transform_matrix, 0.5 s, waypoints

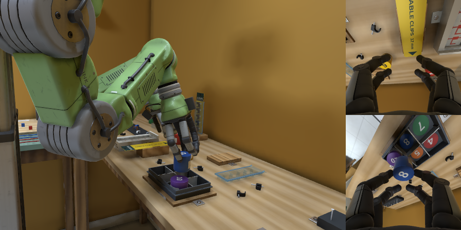R 318 -121 114, 24 -24 -94, 70 72 0, 40, tips 19 -27 147, 18 29 147, -18 13 143, -18 -12 143. L 408 173 96, 32 -4 -95, 13 99 0, 55, tips 18 35 146, 18 -36 147, -18 -35 146, -18 35 146. Base. Camera -37 -668 333, 48 86 -19, 88 -48 4
right matrix: -0.674 0.697 0.244 0.318 0.654 0.717 -0.241 -0.121 -0.343 -0.003 -0.939 0.114; gripper: 0.040; thumb: 0.019 -0.027 0.147; index: 0.018 0.029 0.147; middle: -0.018 0.013 0.143; ring: -0.018 -0.012 0.143
left matrix: -0.938 0.130 0.321 0.408 0.123 0.992 -0.043 0.173 -0.323 -0.001 -0.946 0.096; gripper: 0.055; thumb: 0.018 0.035 0.146; index: 0.018 -0.036 0.147; middle: -0.018 -0.035 0.146; ring: -0.018 0.035 0.146
base: 0.000 0.000 0.000

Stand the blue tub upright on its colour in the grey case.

right matrix: -0.673 0.700 0.239 0.301 0.658 0.714 -0.239 -0.088 -0.338 -0.003 -0.941 0.105; gripper: 0.025; thumb: 0.019 -0.022 0.146; index: 0.018 0.021 0.145; middle: -0.018 0.020 0.145; ring: -0.018 -0.019 0.145
left matrix: -0.938 -0.134 0.320 0.450 -0.114 0.990 0.082 0.296 -0.328 0.040 -0.944 0.094; thumb: 0.018 0.036 0.147; ring: -0.018 0.035 0.147
